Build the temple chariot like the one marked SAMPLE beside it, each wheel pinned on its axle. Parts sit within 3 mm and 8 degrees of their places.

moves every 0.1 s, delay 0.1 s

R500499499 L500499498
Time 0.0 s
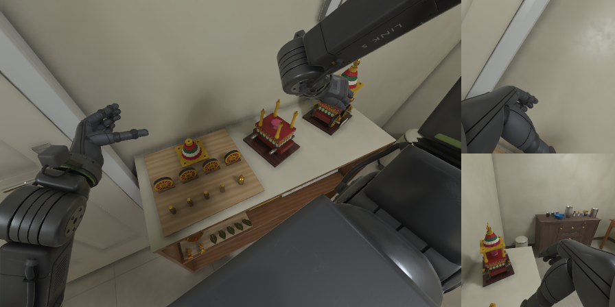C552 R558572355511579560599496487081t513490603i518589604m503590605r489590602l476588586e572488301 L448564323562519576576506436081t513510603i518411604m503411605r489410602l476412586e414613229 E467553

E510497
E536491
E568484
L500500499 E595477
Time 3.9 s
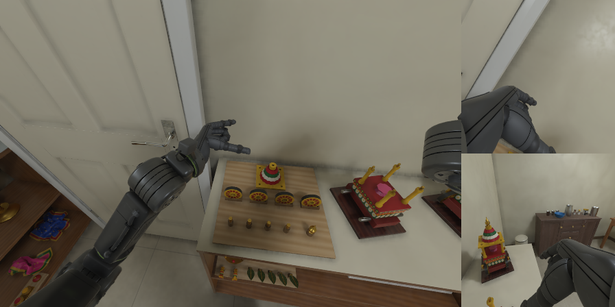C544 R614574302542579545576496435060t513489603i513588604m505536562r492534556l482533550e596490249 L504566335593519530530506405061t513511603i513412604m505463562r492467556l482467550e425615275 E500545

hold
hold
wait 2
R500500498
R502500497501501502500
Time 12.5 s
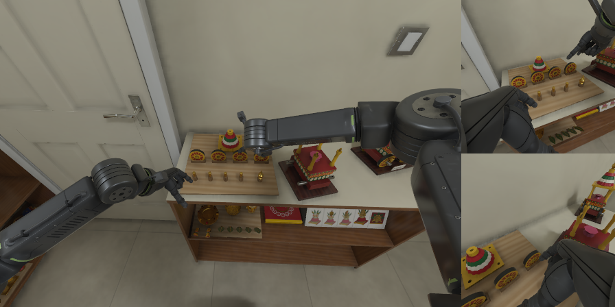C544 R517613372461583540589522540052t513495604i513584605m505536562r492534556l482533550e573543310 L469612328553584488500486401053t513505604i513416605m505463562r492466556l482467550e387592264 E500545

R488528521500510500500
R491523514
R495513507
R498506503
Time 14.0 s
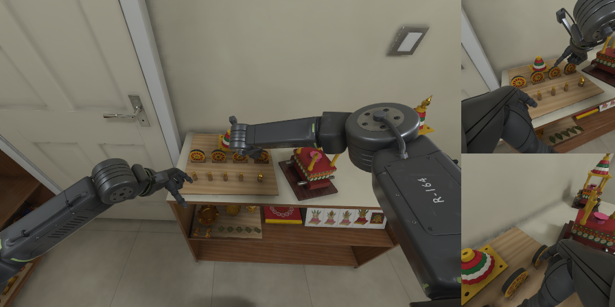C544 R514622379465583543592522532052t513495604i513584605m505536562r492534556l482533550e563550312 L469612328553584488500486401053t513505604i513416605m505463562r492466556l482467550e388592264 E500545

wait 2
R499506502500506501500
R497514505500512501500
R495522508500518501500
R494525511501520500500 L500500499
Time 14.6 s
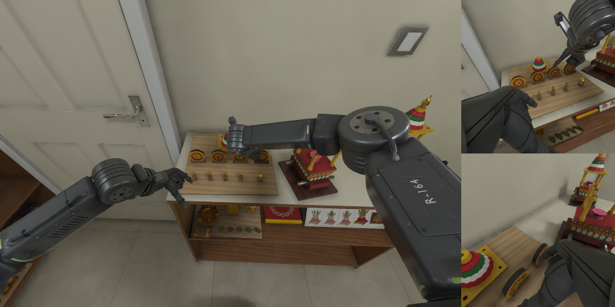C544 R513625381469583546595523523052t513495604i513584605m505536562r492534556l482533550e558554313 L469612328553584488500486401053t513505604i513416605m505463562r492466556l482467550e387592264 E500545

R493525512501521500500
R493524512501519500500
R495521510500515500500e461534492
R496518509500510500500e467532490
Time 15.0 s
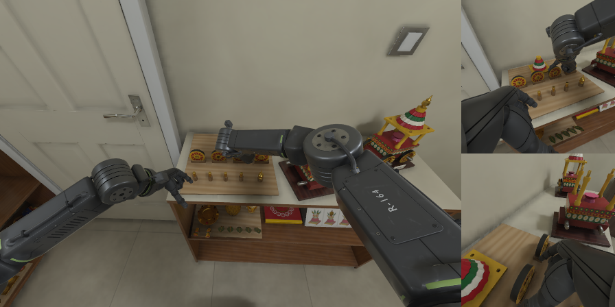C544 R511633385479583552597523502052t513495604i513584605m505536562r492534556l482533550e545564312 L469612327553584488500486401053t513505604i513416605m505463562r492466556l482467550e388592263 E500545

R498516509e473528489
R499514507e477522490
R500509504
R500504501501500500500
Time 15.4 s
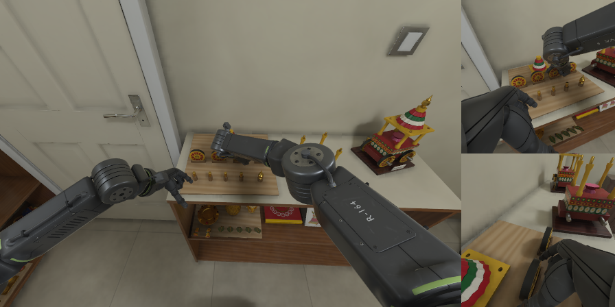C544 R510638388482583553597523498052t513495604i513584605m505536562r492534556l482533550e538571309 L469612327553584488500486401053t513505604i513416605m505463562r492466556l482467550e388592264 E500545

hold
hold
hold
Rt500507500i500493500
R501499499t500512500i500488500
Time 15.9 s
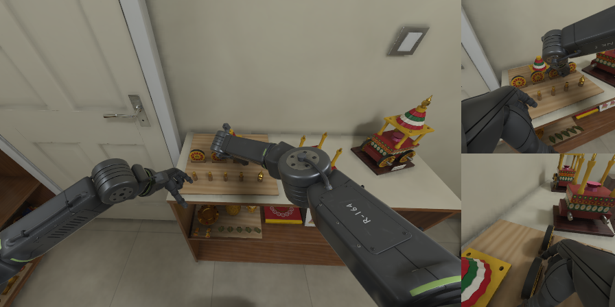C544 R510639388482583553597523498049t513497604i513581605m505536562r492534556l482533550e537572309 L469612327553584488500486401053t513505604i513416605m505463562r492466556l482467550e388592264 E500545

Rt500504501i500497501
Rt500508501i501492501m500500499r500500498l500500499
Rt500515500i501485500m500500497l501500498
Rt500518499i501481499r500500497
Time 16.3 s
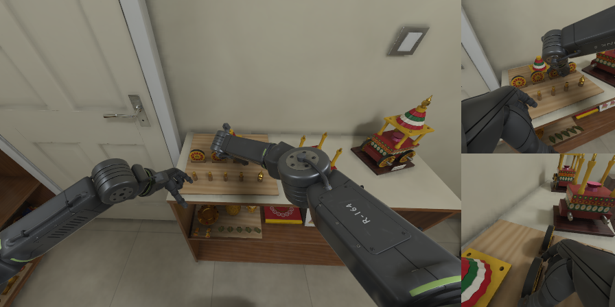C544 R510639389482583553597523498039t513504605i513575606m505536561r492534554l482533549e537572309 L469612327553584488500486401053t513505604i513416605m505463562r492466556l482467550e388592264 E500545

R501495498t501517499m500500497l501500498
R501488498m500500497r500500498l500500498e507497501
R502480498500498500500r500500498l500500498e515493504
R502475497500494500500m501500497r500500498l500500498e524487506
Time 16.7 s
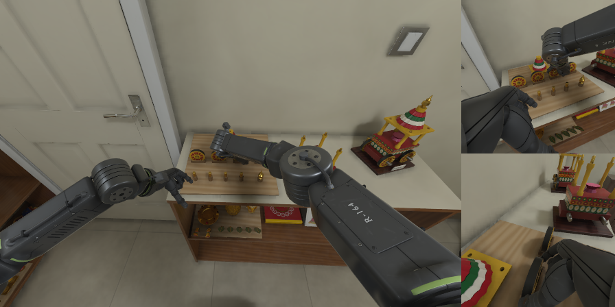C544 R510636388482583553597523498038t513505605i513575606m505537557r492534552l482533546e539571309 L469612327554584488500486401053t513505604i513416605m505463562r492466556l482467550e388592264 E500545

R501474495500488500500e530478508 L503500503500496500500
R501475492500482500500m500500498r500500498l500501498e537475508 L504501511499490500500
R502476489500478500500e541473507 L506503519499484500500e514508516
R503477487500475500500m500501498r500501498 L508504525499479500500e515504523
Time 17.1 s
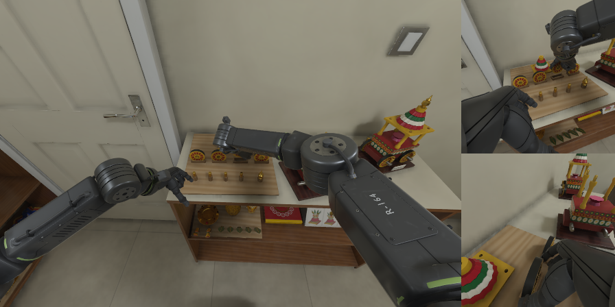C544 R510628387473583550596522515038t513505605i513575606m505537555r492534549l482534544e550563312 L470613331555583492508485401053t513505604i513416605m505463562r492466556l482467550e390594266 E500545

R505479483500475500500 L509505528499476500500e516499527
R507481479500474500500 L510505529499474499500e517496530
R510484474500474500500 L510505530499474499500e518494532
R513487469501474500500r500501499l500501499 L510504530499474499500e520493533
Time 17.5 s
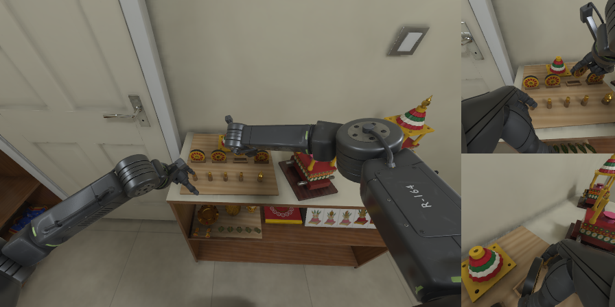C544 R511622380461583540588522542039t513505605i513575606m506538553r492535548l482534544e565556312 L472615341556583506534483408053t513505604i513416605m505463562r492466556l482467550e395593275 E500545

R516490464501475499500 L510504530499475500500e521491534
R518491460501475499500 L510505530499475500500e519478539
R518493457501474499500 L510505529499474500500e517463544
R518492457501474499500 L509505530499474500500e518450547
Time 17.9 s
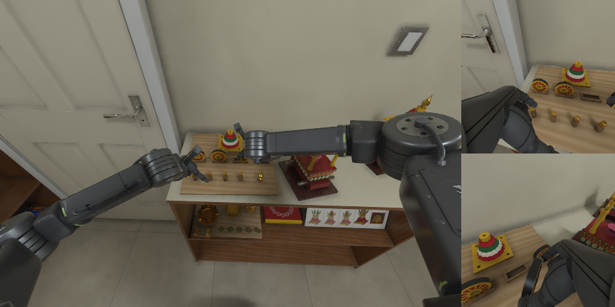C544 R515619368452583529573520565039t513505605i513575606m506538553r492535547l482535543e582551307 L476617351553583519559481421053t513505604i513416605m505463562r492466556l482467550e401587287 E500545

R519493457501474499500 L508504530499474500500e523446546
R519493457502474499500 L508504530499474500500e530447543
R519493457502474499500 L508504531499474500500e537452539
R518493457502474499500 L508504531500474500500e542457534
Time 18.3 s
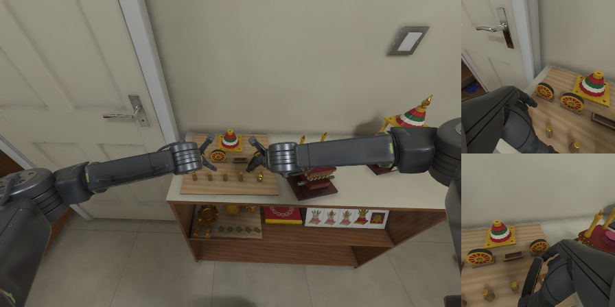C544 R521617354446583516552517584039t513505605i513575606m506538553r492535547l482535543e596548299 L478619362546583532579479442053t513505604i513416605m505463562r492466556l482467550e409571301 E500545

R518493457501474499500 L508504531500474500500e546465529
R518493457501474499500 L509505531499474499500e551474525
R517493457501474499500e537501462 L510509532499475499500e553483520
R517493457501475499500e535505460 L512515533499477499500e559490517
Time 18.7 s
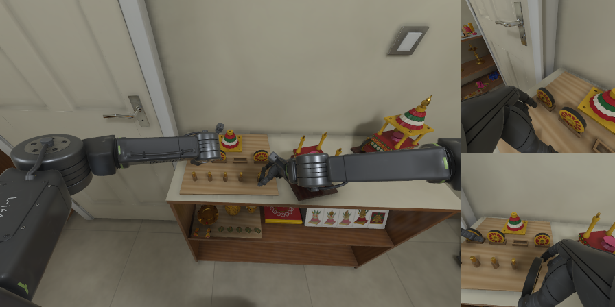C544 R527615340445583502526515595039t513505605i513575606m506538553r492535547l482535543e609546288 L481621373535583543592478467053t513505604i513416605m505463562r492466556l482467550e425561310 E500545

R516493461502477500500e531507461 L512519529500483500500e554498512
R513494468502480500500e525505466 L510519522500489500500
R509496477501485500500 L507516514
hold
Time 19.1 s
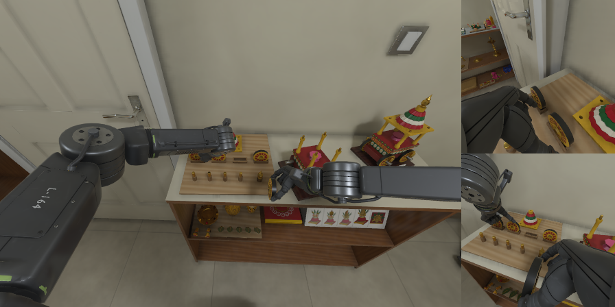C544 R531613328446584491503513599039t513505605i513575606m506538553r492535547l482535543e617548276 L484627382528583548596478482053t513505604i513416605m505463562r492466556l482467550e439561313 E500545

hold
hold
L499500499
R500499498
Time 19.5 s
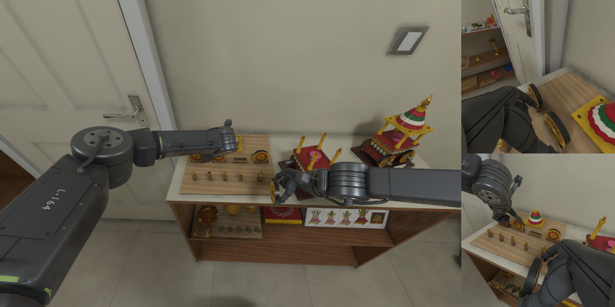C544 R532612327446584489500514599039t513505605i513575606m506538553r492535547l482535543e618548275 L485629382528583548596478482053t513505604i513416605m505463562r492466556l482467550e440562312 E500545

hold
hold
hold
R498500499 L498500499
R497500499 L497499499
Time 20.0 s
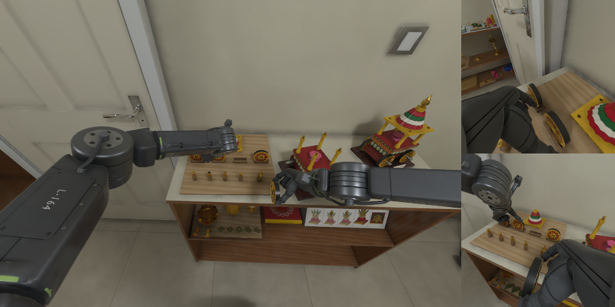C544 R532612327446584489500514599039t513505605i513575606m506538553r492535547l482535543e618548275 L485629382528583548596478482053t513505604i513416605m505463562r492466556l482467550e440562313 E500545

hold
hold
hold
hold
L500505502500496500500
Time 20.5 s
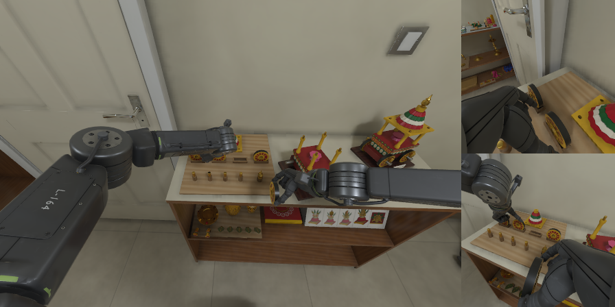C544 R531613327446584489500514599039t513505605i513575606m506538553r492535547l482535543e618548275 L484628382528583548596478482053t513505604i513416605m505463562r492466556l482467550e440562313 E500545

L502511505500491500500
L503516508501488499500
L504517509501487499500
L504516509501490499500
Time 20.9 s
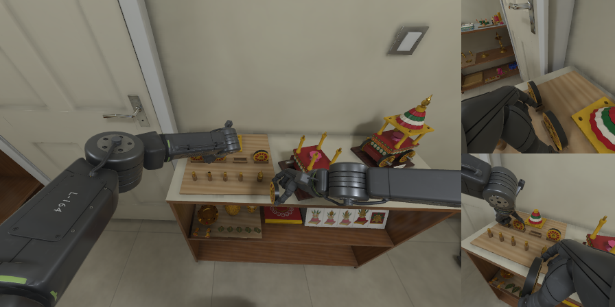C544 R531613327446584489500514599039t513505605i513575606m506538553r492535547l482535543e618548275 L485633385523583551597477493053t513505604i513416605m505463562r492466556l482467550e447566312 E500545

L503515508
L503513506
L502510505
L501507503
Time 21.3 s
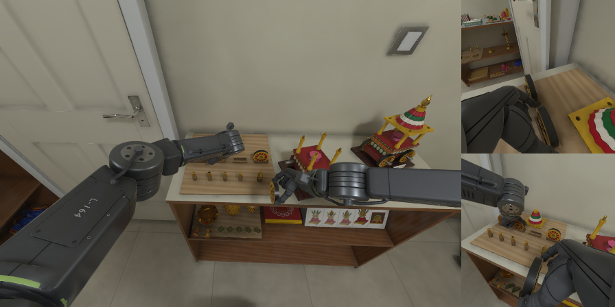C544 R531613327446584489500514599039t513505605i513575606m506538553r492535547l482535543e618548275 L486638388521583552597477498053t513505604i513416605m505463562r492466556l482467550e454571311 E500545

hold
hold
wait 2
Lt500496500i500503500
Lt500491500i500509500
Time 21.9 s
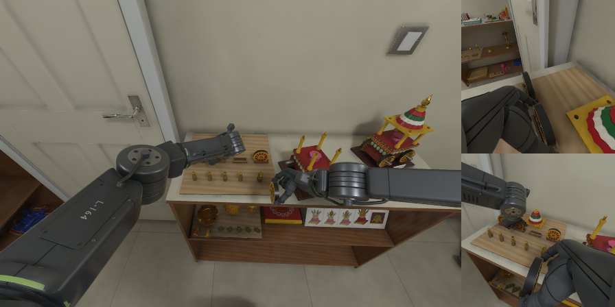C544 R531613327446584489500514599039t513505605i513575606m506538553r492535547l482535543e618548275 L486639389521583553597477497051t513504604i513417605m505463562r492466556l482467550e456572310 E500545

Lt500488500i500512500
Lt500495500i500504500r500500499
Lt500490500i501509500m500500498r500500498l500500498
Lt500483500i501517500m500500497r500500497l501500498
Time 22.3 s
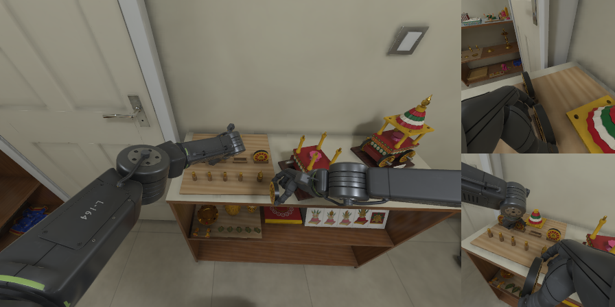C544 R531613327446584489500514599039t513505605i513575606m506538553r492535547l482535543e618548275 L486639389521583553597477497040t513496604i513425605m505463562r492466555l482467550e456572310 E500545

L499498498t501482500i501518500l501500498
L499492499t501480499i501520499m500500497r500500498l501500498
L499484499r500500498
L498478498500503500500m500500497r500500498l500500498
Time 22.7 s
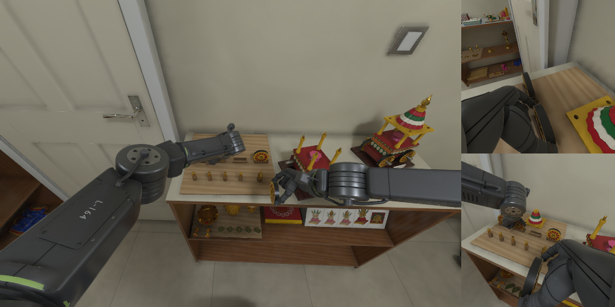C544 R531613327446584489500514599039t513505605i513575606m506538553r492535547l482535543e618548275 L486637389521582553597477497039t512495605i512426606m505463558r492466552l483467547e455571311 E500545

L498475495500508500500r500500498l500500498
L498475493500514500500
L498475491500519500500m500500498r500500498l500499498
L497477489500523500500
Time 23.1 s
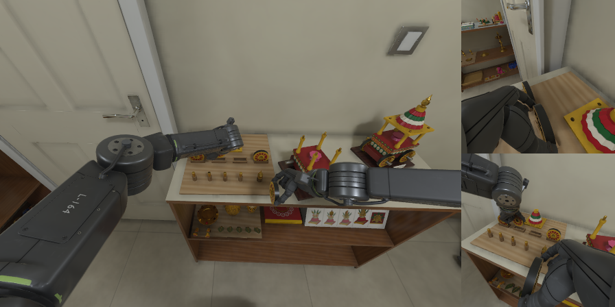C544 R531613327446584489500514599039t513505605i513575606m506538553r492535547l482535543e618548275 L486629387527582550596477485039t512495605i512426606m505463556r492466550l482467545e446565312 E500545

L497479487500525500500m500500498r500499498
R499499499500500499500 L495480483500525500500
L494482478500525500500t502481498m500499498l500499499e457482494
L491484472501525500500e456482492
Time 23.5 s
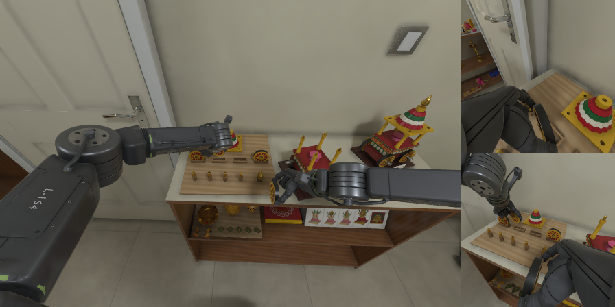C544 R531613327447584488500514599039t513505605i513575606m506538553r492535547l482535543e618548275 L486623382539583541589478459039t513495605i512425606m505463554r492465548l482466543e432559312 E500545

L489487467501525501500r500499499
L487490462501525501500
L485491459501525501500
L484492457501525501500e453490479
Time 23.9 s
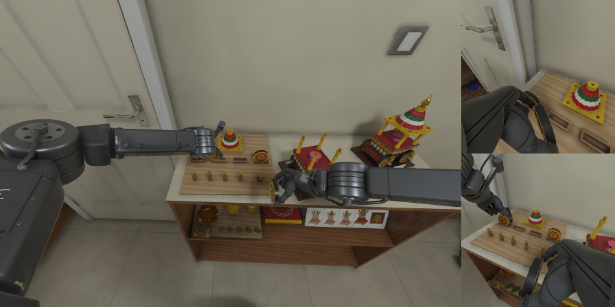C544 R531613327447584488500514599039t513505605i513575606m506538553r492535547l482535543e618548275 L483619371548583530574480436039t513495605i512425606m505462553r492465547l482465543e417555307 E500545

L484492457501525501500e455489477
L485493456501525501500e459488475
L485492456501525501500
L485493456501525501500
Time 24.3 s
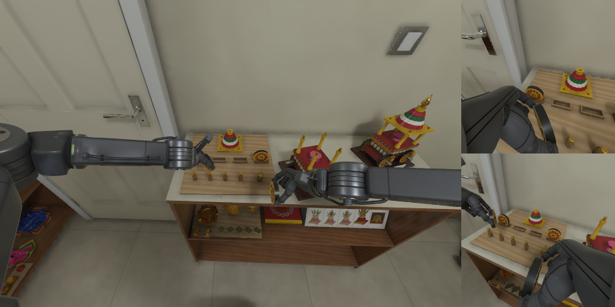C544 R532612327447584488500514599039t513505605i513575606m506538553r492535547l482535543e618548275 L478616357553583517554482418039t513495605i512425606m505462553r492465547l482465543e403551300 E500545

L485492457501525501500
L485493457501525501500
L485492457501525501500e469491468
R500500499 L485493457501525501500e471491467
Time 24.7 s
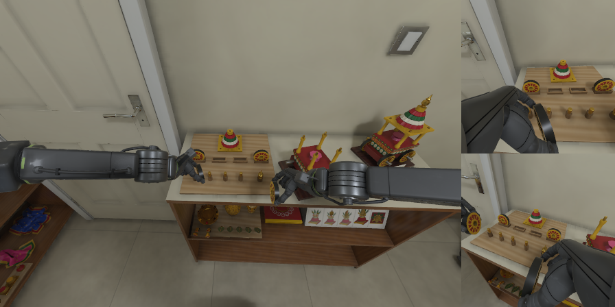C544 R532612327447584488500514599039t513505605i513575606m506538553r492535547l482535543e618548276 L473614342555583503529484406039t513495605i512425606m505462553r492465547l482465543e391549290 E500545

L487492458502525500500e474490467
Rt499516499r499501499 L488494464501522500500
L491495471501517500500
L494497482500511500500
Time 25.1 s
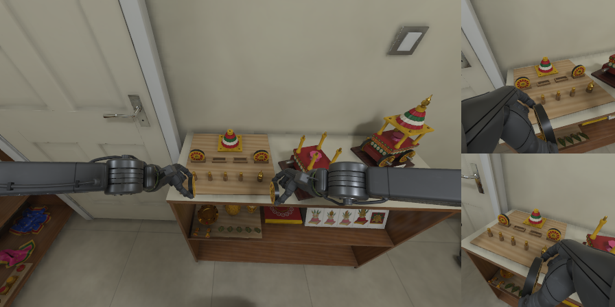C544 R532613327447584488500514599039t512505605i513575606m506538553r491536547l482535543e618548276 L470612330554584491505486401039t513495605i512425606m505462553r492465547l482465543e383546280 E500545

hold
Lt500481498r499499499
Rt502517499
hold
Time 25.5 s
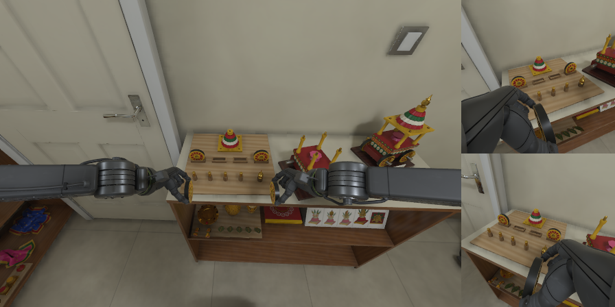C544 R532613327447584488500514599039t512505605i513575606m506538553r491536547l482535543e618548276 L469612328553584488500486401039t513495604i512425606m505462553r491464547l482465543e382546278 E500545

hold
hold
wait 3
B500498500
B500492502
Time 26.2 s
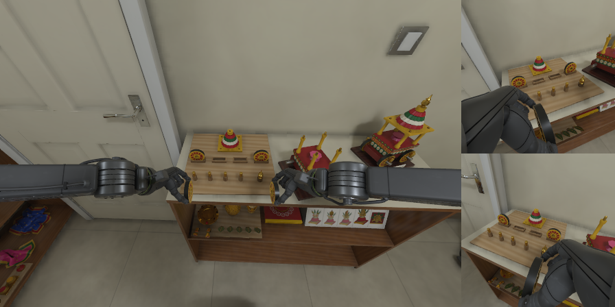C544 R532613327447584488500514599039t513505605i513575606m506538553r491536547l482535543e618548276 L469612328553584488500486401039t513495604i512425606m505462553r491464547l482465543e382546278 E500545

B500483505
L503499499 B499473508
B499464509
B499456511
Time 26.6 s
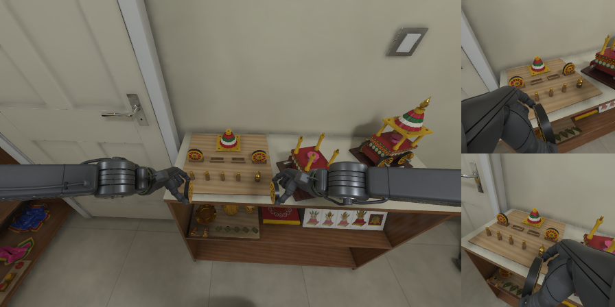C544 R532612327447584488500514599039t513505605i513575606m506538553r491536547l482535543e622548276 L470612328554584488500486401039t513495604i512425606m505462553r491464547l482465543e386545278 E500545

B499450513
L501500499 B499444516
B499440517
B499436517
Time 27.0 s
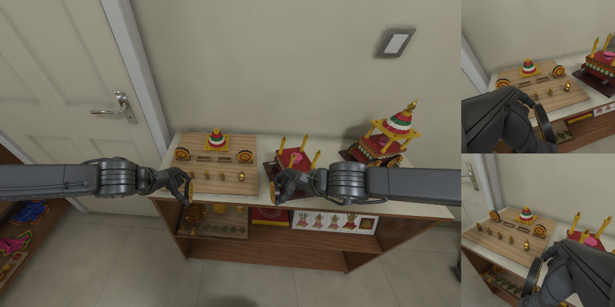C544 R532612327447584488500514599039t513505605i513575606m506538553r491536547l482535543e622548277 L469612328553584488500486401039t513495604i512425606m505462553r491464547l482465543e386546277 E500545

B499434518
B499432518
B499433518
B499434518
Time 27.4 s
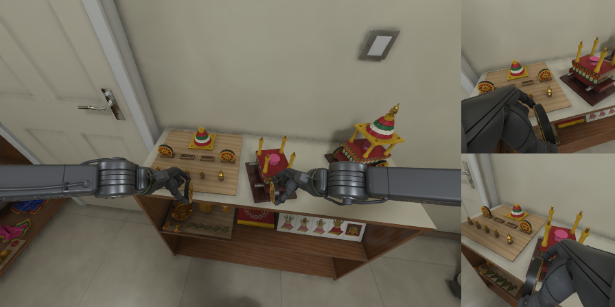C544 R532613327447584488500514599039t513505605i513575606m506538553r491536547l482535543e621548277 L469612328553584488500486401039t513495604i512425606m505462553r491464547l482465543e385546277 E500545

B499437517
B499442516
B499448514
B499454513
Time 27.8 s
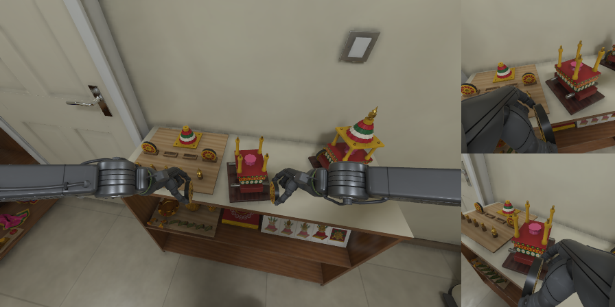C544 R531613327447584488500514599039t513505605i513575606m506538553r491536547l482535543e620548276 L469612328553584488500486401039t513495604i512425606m505462553r491464547l482465543e384546277 E500545

B499460511
B499468508
B500478506
B500487504
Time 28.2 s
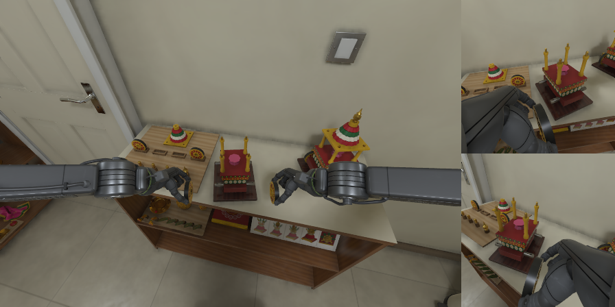C544 R531613327447584488500514599039t513505605i513575606m506538553r491536547l482535543e618548276 L468612328553584488500486401039t513495604i512425606m505462553r491464547l482465543e382546278 E500545

hold
hold
hold
hold
